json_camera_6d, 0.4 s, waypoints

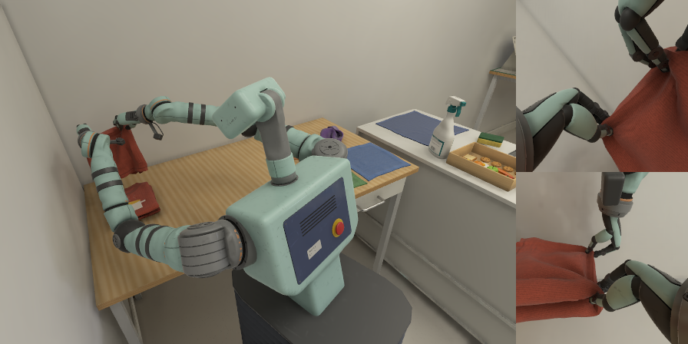R -486 -160 1084, -52 23 83, -86 -9 -51, 1, tips 14 30 105, 18 43 106, 7 44 106. L -590 -110 1045, -40 30 87, 56 83 -3, 2, tips 9 -27 104, 18 -41 105, 4 -43 107. Base. Camera 1523, -4 -84 -55
{"right": {"position": [-0.486, -0.160, 1.084], "rotation": [0.043, 0.970, -0.239, -0.856, -0.087, -0.510], "gripper": 0.001, "thumb": [0.014, 0.030, 0.105], "index": [0.018, 0.043, 0.106], "middle": [0.007, 0.044, 0.106]}, "left": {"position": [-0.590, -0.110, 1.045], "rotation": [0.725, -0.479, 0.495, 0.563, 0.826, -0.026], "gripper": 0.002, "thumb": [0.009, -0.027, 0.104], "index": [0.018, -0.041, 0.105], "middle": [0.004, -0.043, 0.107]}, "base": [0.000, 0.000, 0.000]}

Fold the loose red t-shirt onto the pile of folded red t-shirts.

{"right": {"position": [-0.496, -0.167, 1.104], "rotation": [0.020, 0.971, -0.240, -0.843, -0.112, -0.525], "gripper": 0.000, "thumb": [0.017, 0.064, 0.085], "index": [0.015, 0.019, 0.092], "middle": [0.004, 0.033, 0.099]}, "left": {"position": [-0.602, -0.120, 1.067], "rotation": [0.726, -0.478, 0.495, 0.561, 0.828, -0.024], "gripper": 0.000, "thumb": [0.017, -0.064, 0.086], "index": [0.014, -0.017, 0.091], "middle": [0.005, -0.026, 0.097]}, "base": [0.000, 0.000, 0.000]}
